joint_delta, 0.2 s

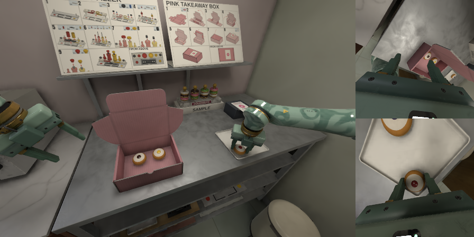R joints 123 78 -120 117 -127 91 -125, 454 -408 23, 12 -9 -99, -67 -75 -1, 50. L joints 116 56 -87 110 132 -94 112, 517 203 180, 18 -32 -93, 44 -82 37, 70. Torso joints 232. Base. Head -18 35. Camera 197 -27 443, 78 -25 -57, -31 -95 0

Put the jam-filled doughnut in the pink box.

R546499527508509579462497 L500500500500500500499500 B500500500
